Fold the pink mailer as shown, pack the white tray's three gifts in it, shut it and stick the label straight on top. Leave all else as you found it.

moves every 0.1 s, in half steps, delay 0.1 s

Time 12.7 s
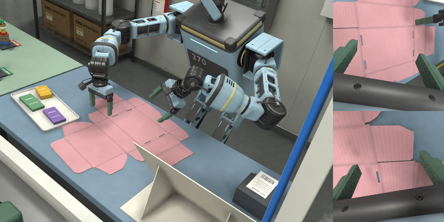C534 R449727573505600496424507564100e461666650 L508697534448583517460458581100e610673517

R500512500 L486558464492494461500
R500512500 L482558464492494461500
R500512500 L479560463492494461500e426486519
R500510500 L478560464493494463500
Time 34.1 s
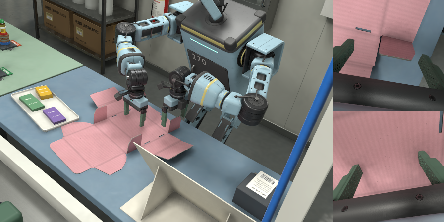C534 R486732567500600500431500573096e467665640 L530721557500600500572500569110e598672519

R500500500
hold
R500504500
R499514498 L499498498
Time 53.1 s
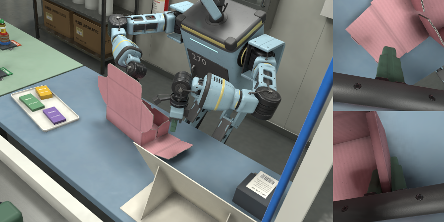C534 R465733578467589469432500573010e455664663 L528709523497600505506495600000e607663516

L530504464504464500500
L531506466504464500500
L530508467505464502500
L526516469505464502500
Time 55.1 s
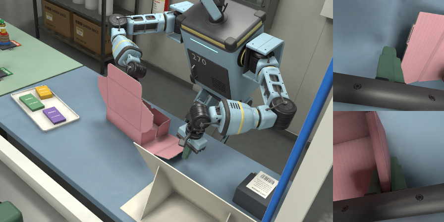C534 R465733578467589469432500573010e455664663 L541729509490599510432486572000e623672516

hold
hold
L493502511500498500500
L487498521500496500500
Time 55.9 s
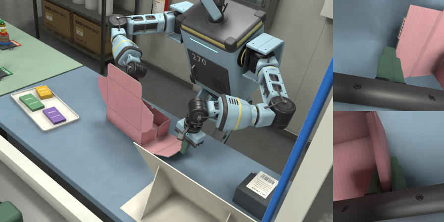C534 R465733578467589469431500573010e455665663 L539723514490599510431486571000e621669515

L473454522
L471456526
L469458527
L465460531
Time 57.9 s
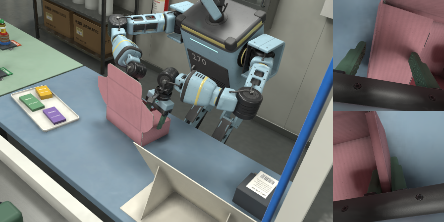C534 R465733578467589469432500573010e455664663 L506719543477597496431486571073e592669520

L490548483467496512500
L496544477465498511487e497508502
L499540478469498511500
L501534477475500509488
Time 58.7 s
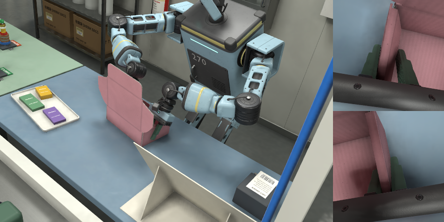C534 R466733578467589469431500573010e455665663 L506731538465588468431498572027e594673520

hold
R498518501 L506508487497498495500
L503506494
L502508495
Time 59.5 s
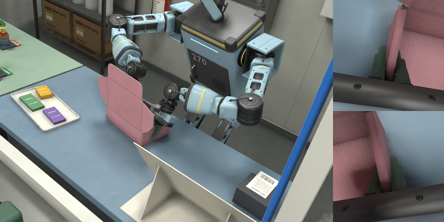C534 R466733578467589469431500573010e455665663 L507732536465588467430499572010e595675520

L501538497
L501542497
L501542497
hold
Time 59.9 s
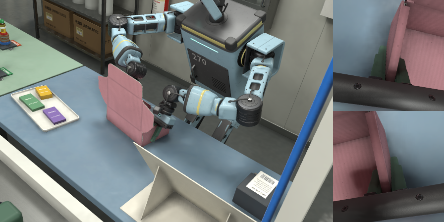C534 R466733578467589469431500573010e455665663 L507733536466589468430499572010e595675521

L500540496
hold
hold
R495508498497498502500 L498518497e498500501
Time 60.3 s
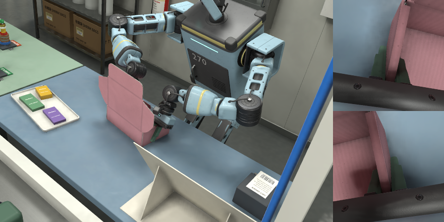C534 R466733578467589469431500573010e455665663 L507734536467589468430499572009e595675521

R493500495497496502517 L498500497498500501517
R490496494 L498494497
R494488497 L498490497
R505462504498498501500e497472506 L501484502
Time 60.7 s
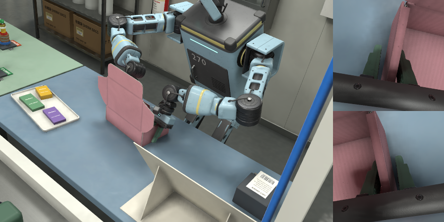C534 R465732578467589468430500572027e455664664 L507733536467589468430500571026e595674520

R510430510e496454509 L502472503
R510408517498502501500e495448519 L504464507
R502402524499508498504e493448529 L505460509
R479418540497518495500 L507458508
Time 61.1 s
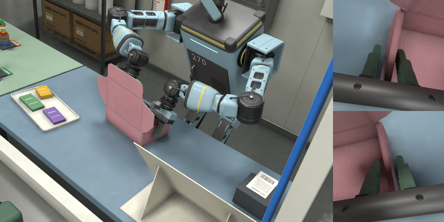C534 R466713581466588467432501573027e453653668 L508725537466588467430500572026e595670520

R457440554497530490500 L507456508
R445454561496534489500 L507454508
R441460559496536489505 L507454508
R440464557496536489500e497486559 L511456503501498497500e502470496
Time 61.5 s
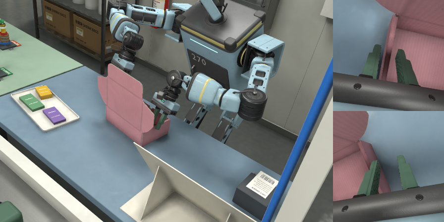C534 R456702594466590472452508587036e451650682 L510715539466588467430500572026e596666519

R437468554496536489500e499484556 L515456498500498496505
R436474553499536489500 L524466493502498495500
R434478549499538489505 L529474490502500495500
R435484544499536489500 L532482487502500495500
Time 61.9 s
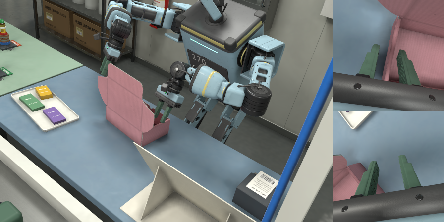C534 R442695606467592479479514597041e451648693 L514707537470590468430502571031e599660518

R432488543499536489500 L530488488
R430494540499536489500 L530494488501498497500
R431498537500536488505 L528498489
R432502534501536490500e500496504 L523500487501500497500
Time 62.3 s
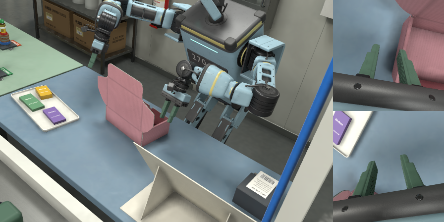C534 R427693615471595487507516598046e451649698 L521705535472590468429503570031e605660516

R437504531502534492500 L519500489
R449504527501530493500 L516498491501500497500
R462506522502524495500 L512498493
R477504513 L507500496
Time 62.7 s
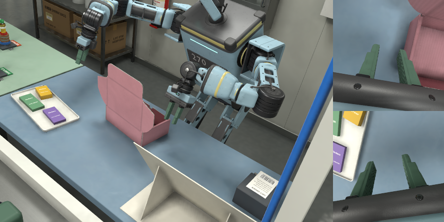C534 R416694621475597494530514594046e451648697 L524705533473591468429504571031e609659516

R492502502500504500500
R500500500500500500500
hold
hold
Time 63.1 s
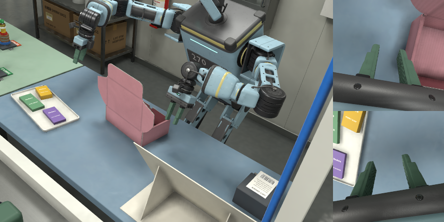C534 R415694621475597494531513594046e451649697 L525705532473591468429504571031e609659515

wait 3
R502498499
hold
R500500500
hold
hold
B502498504
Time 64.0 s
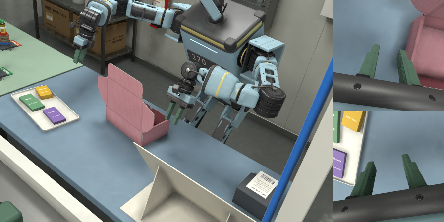C534 R415694621475597494531514594046e451649697 L525705533473591468429504571031e609659515

B509492517
L500500500 B518484533
B526477547
R495506498 B532473555
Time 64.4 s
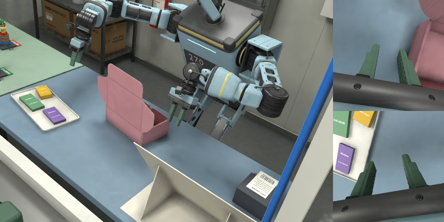C534 R410694606475597492523514596046e439649684 L527704527476591466423504564031e612659517

B533472558
B529475552
B523481542
B514488526
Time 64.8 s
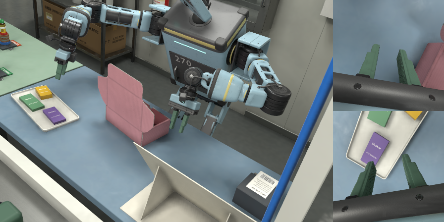C534 R402694576477597489507513599046e420649659 L531705517482591463414504551031e617659521

hold
hold
R481500511501516497503 L515496498 B500500500
R453510515504532495506 L523496492500502500505
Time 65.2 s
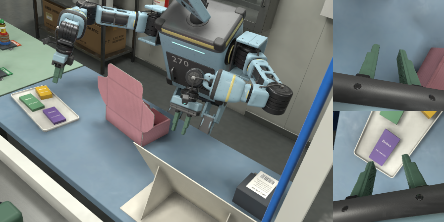C534 R401694574477597489510513599049e418649656 L533704516482591462413504550031e618659522

R442522515506536494500 L526496485
R447522516506536494504 L531494485501502502500
R453522518506538494500 L535494485
R453532518507538496504 L533496486501502502500
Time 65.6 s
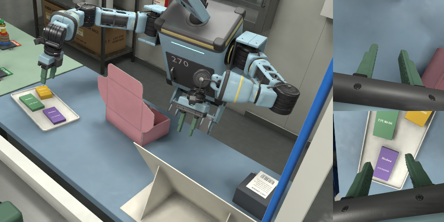C534 R389699577481598500538508592056e418651652 L539703513481591463414503551036e627659523

R451546514509536500500 L526500485501502502500
R450554510510536501505 L523500487
R454560508508532502500e511520455 L522500490501500502500
R457560506506528503500e513522454 L520502491
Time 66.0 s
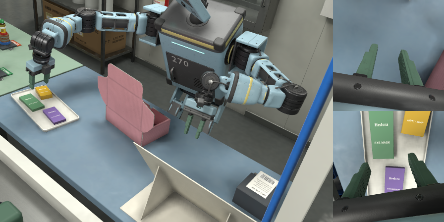C534 R379710580483598511561501579065e420655643 L545703510479591464414501552036e633660525

R465550504506522503500e516522459 L516502491499502503500
R478540501505516504500 L512502493
R488520500 L507500496
R496508500
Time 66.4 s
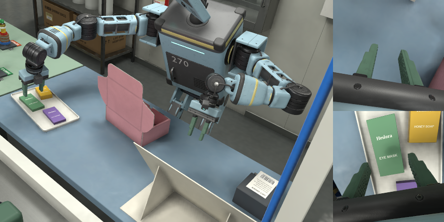C534 R373718580483597517571500571065e423659637 L547703508478590463415500552036e637660527

hold
hold
R486526512
R476552523
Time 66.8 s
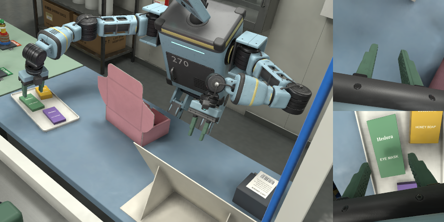C534 R372721581483597516570501571065e423660637 L547703508478590463415500552036e637660527

R481552520
R494536506
R500534500
R502536499
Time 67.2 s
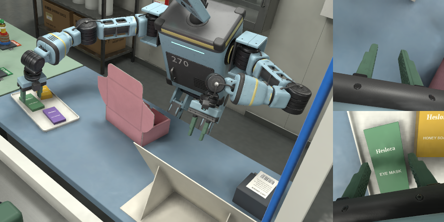C534 R370730584483597517570500571065e423665637 L547703509478590463415500552036e637660527

R500524500
hold
hold
R502500499500500500489
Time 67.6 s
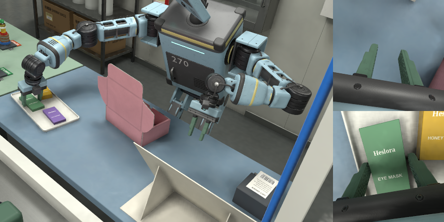C534 R370733584483597517570500571065e423667636 L547703509478590463415500552036e637660527

hold
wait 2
R500496500
R500478500
R500456500
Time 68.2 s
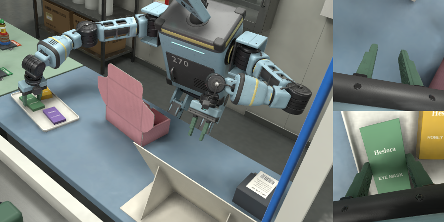C534 R370733584483597517570500571057e423667636 L547703509478590463415500552036e637660527

R498448501
R498452501
R500462500
R500472500e498480501
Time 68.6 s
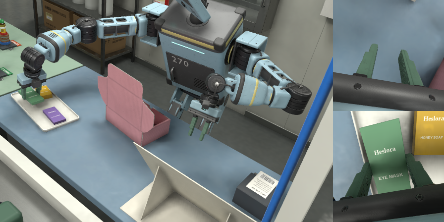C534 R370723584483597517570500571057e422662638 L547703509478590463415500552036e637660527

R500486500
R500494500
hold
hold
R520482514501486497500
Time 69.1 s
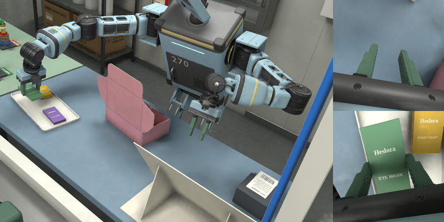C534 R370720584483597517570500571057e422660638 L547703509478590463415500552036e637660527

R543466531504470495500
R553456541503464494500
R559456543502464492500
R561458539502462492500
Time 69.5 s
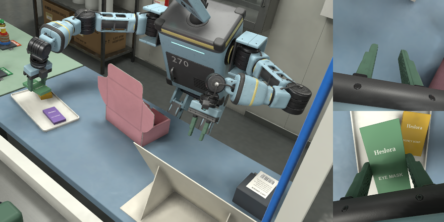C534 R379712590482597515554497584057e417655655 L547703509478590463415500552036e637660527

R562460536505462493500
R564460535505462493500e497480559
R565464534502462492500
R569466532501462490500
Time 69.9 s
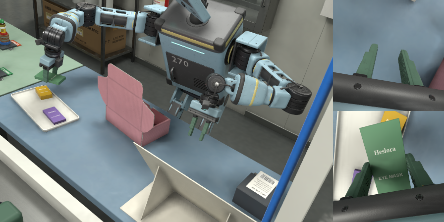C534 R390705597483598512531493595057e416653665 L547703509478590464415500552036e637660527

R571468528501462490500
R574472525501462493500
R578476525501462493500
R583478520500462491500
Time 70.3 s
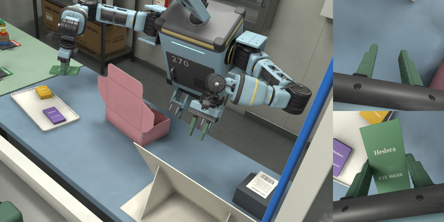C534 R408698604485599507499492600057e416651677 L547703509478590464415500552036e637660527

R588480517500462491500
R591484510498462492500
R595484506498462492500e504488502
R600486498496464493500e501486486
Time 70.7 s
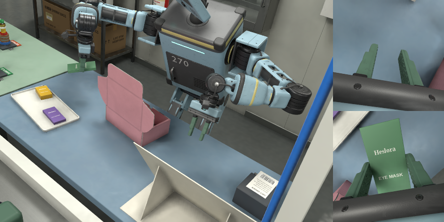C534 R427694607489599502470494595057e417650679 L547703509478590463415500552036e637660527

R607486490497464495500e498486471
R610488479495464496500e501478449
R608490468495468496500
R605496459495472498500
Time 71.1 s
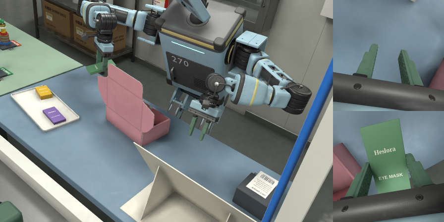C534 R447691605491600497449498586057e417647673 L547703509478590463415500552036e637660527

R599498448493476499500
R594506439494480501500
R586516433495486503500e529482389
R579526425493490504500
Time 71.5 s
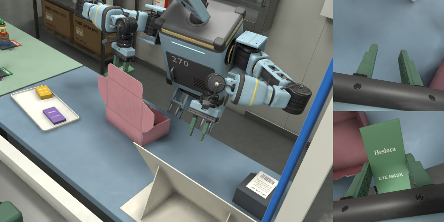C534 R471691592491599492433500574057e421642646 L547703509478590463415500552036e637660527

R573532422493492504500
R565538420493494504500
R561542417494496506500
R556546416494498506500e560514411
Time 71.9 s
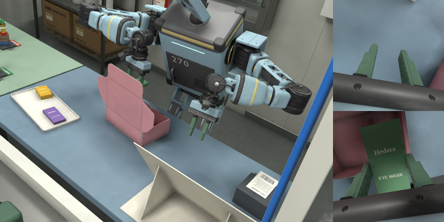C534 R486699574488598487429501570057e432644623 L547703509478590463415500552036e637660527

R551550416494500506500e559516423 Le500496500
R541558426494502506500
R528566440494502506500
R512578464
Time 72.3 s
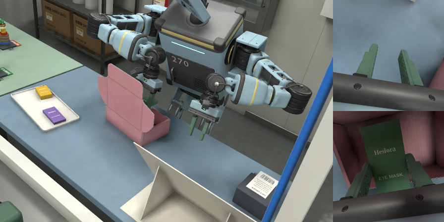C534 R496708559484597484429500570057e441647611 L547703508478590463415500552036e637659527

R497582483
R493574495e499538498
R496560498e502528496
R499550498e504526495
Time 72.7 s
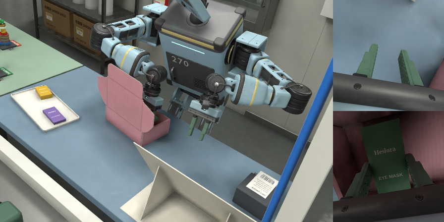C534 R496727554483597483429500570057e445658606 L547703509478590463415500552036e637660527

R498540501
R497520499
hold
R500500500
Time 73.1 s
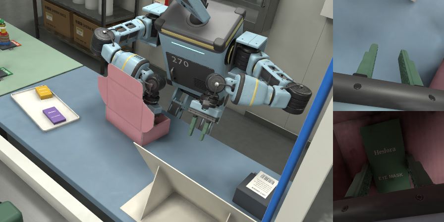C534 R496734554483597483429500570057e445661606 L547703509478590463415500552036e637660527

hold
R500500500500500500510
hold
hold
hold
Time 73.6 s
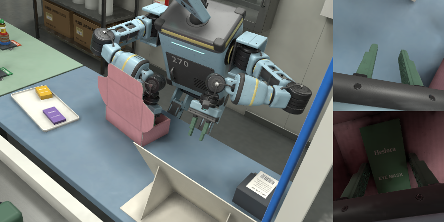C534 R496734554483597483429500570067e445661606 L547703509478590463415500552036e637660527

R501494502
R501464502
R504430502
R504406502e495442507
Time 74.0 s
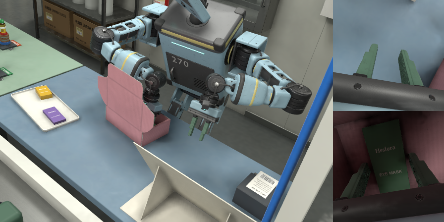C534 R496729554483597482429500571067e445660606 L547703508478590463415500552036e637660527

R501400506500498500503
R483410519503486501500
R462432535506474503500
R444446548505468504500
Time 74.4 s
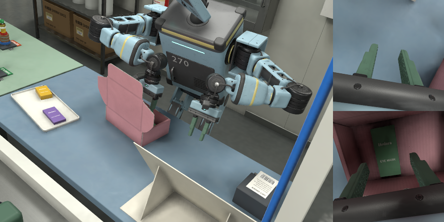C534 R493707559484597482422498563070e440646612 L547703508478590464415500552036e637660527

R434460558505466504500
R425470563504464502500e436484589
R420478566504464502500e439490604
R417486565505466502500e444502608
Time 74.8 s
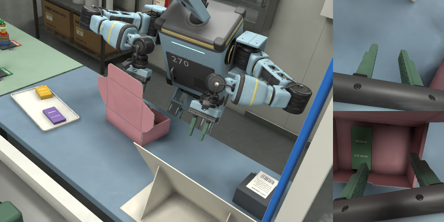C534 R478700572486597481408495540070e427643632 L547703509478590464415500552036e637660527

R416492562504468500500e451514613
R409496554503468501500e461518614
R404498545503466501504e470520614
R400500531502464499500e482520598
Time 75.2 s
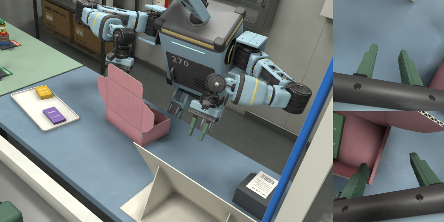C534 R458698584492598480401495515073e418647657 L547703509478590464415500552036e637660527

R399506516502464499500
R394510500502464499500
R394512487502464499500
R397514476502464499500
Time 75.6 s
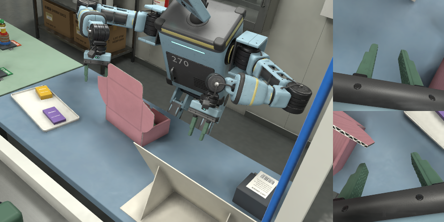C534 R438700586498598480400496492074e416650669 L547703509478590463415500552036e637660527

R400520469499464498500
R406526464499464498500e500510475
R412534458499464498500e501508458
R419542454499462498500e504514450
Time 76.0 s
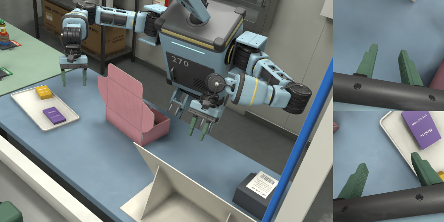C534 R414706578507598481407499462074e416654665 L547703509478590463415500552036e637660527

R430548454496464498500e505518440
R443550456496468498500
R455544461497472499500
R468538468497476499500
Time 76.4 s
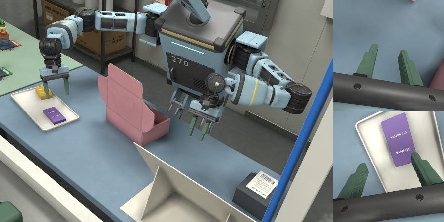C534 R402715570514597481418500443074e417657655 L547703509478590463415500552036e637660527

R479530475497482499500
R490518487
hold
hold
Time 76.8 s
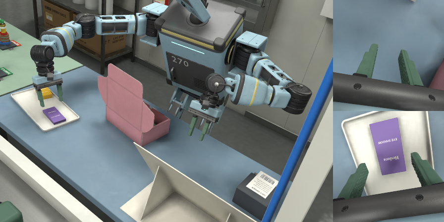C534 R398720566516597482424500434074e419661647 L547703508478590463415500552036e637660527

R512524481
R521548468
R517548477
R505534493
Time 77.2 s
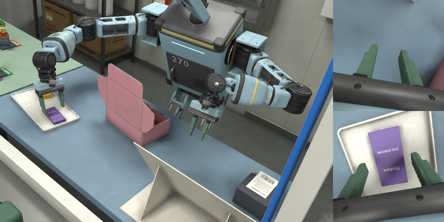C534 R401727562516597482424500435074e421665642 L547703508478590464415500552036e637660527

R503532501
R501534502
R500522500
hold
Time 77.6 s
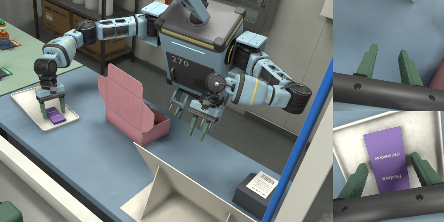C534 R401734562516597482424500435074e421668642 L547703509478590463415500552036e637660527

R500500500
R500500500500500500478
hold
hold
